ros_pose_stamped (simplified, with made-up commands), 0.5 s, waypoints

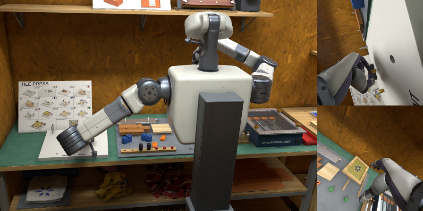R 612 -125 406, 0 0 -100, 100 0 0, 96, tips 15 -12 123, 21 106 124, 4 106 125, -13 107 122, -28 104 102. L 535 510 46, 63 60 -49, -70 72 -3, 0, tips 18 -35 106, 19 -54 108, 7 -45 63, -10 -43 57, -22 -42 52. Base. Camera -1131 400 869, 92 -17 -36, -17 -99 4
right_pose: {position: {x: 0.6119, y: -0.1246, z: 0.4058}, orientation: {x: -0.707, y: -0.707, z: 0.000, w: 0.000}}
right_gripper: {position: 0.0960}
right_thumb: {thumb_x: 0.0149, thumb_y: -0.0120, thumb_z: 0.1231}
right_index: {index_x: 0.0211, index_y: 0.1056, index_z: 0.1242}
right_middle: {middle_x: 0.0039, middle_y: 0.1063, middle_z: 0.1253}
right_ring: {ring_x: -0.0125, ring_y: 0.1067, ring_z: 0.1216}
right_little: {little_x: -0.0282, little_y: 0.1043, little_z: 0.1022}
left_pose: {position: {x: 0.5351, y: 0.5100, z: 0.0461}, orientation: {x: -0.332, y: 0.797, z: 0.179, w: 0.472}}
left_gripper: {position: 0.0000}
left_thumb: {thumb_x: 0.0178, thumb_y: -0.0352, thumb_z: 0.1059}
left_index: {index_x: 0.0188, index_y: -0.0545, index_z: 0.1078}
left_middle: {middle_x: 0.0066, middle_y: -0.0446, middle_z: 0.0633}
left_ring: {ring_x: -0.0101, ring_y: -0.0425, ring_z: 0.0566}
left_little: {little_x: -0.0219, little_y: -0.0418, little_z: 0.0515}
base: {forward: 0.0000, left: 0.0000, turn_left: 0.000}

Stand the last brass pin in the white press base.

right_pose: {position: {x: 0.6125, y: -0.1248, z: 0.4057}, orientation: {x: -0.707, y: -0.707, z: 0.000, w: 0.000}}
left_pose: {position: {x: 0.5352, y: 0.5126, z: 0.0460}, orientation: {x: -0.335, y: 0.792, z: 0.181, w: 0.477}}
left_gripper: {position: 0.0014}
left_thumb: {thumb_x: 0.0178, thumb_y: -0.0382, thumb_z: 0.1049}
left_index: {index_x: 0.0193, index_y: -0.0510, index_z: 0.1063}
left_middle: {middle_x: 0.0066, middle_y: -0.0446, middle_z: 0.0641}
left_ring: {ring_x: -0.0104, ring_y: -0.0424, ring_z: 0.0570}
left_little: {little_x: -0.0215, little_y: -0.0419, little_z: 0.0517}
base: {forward: 0.0000, left: -0.0005, turn_left: 0.000}
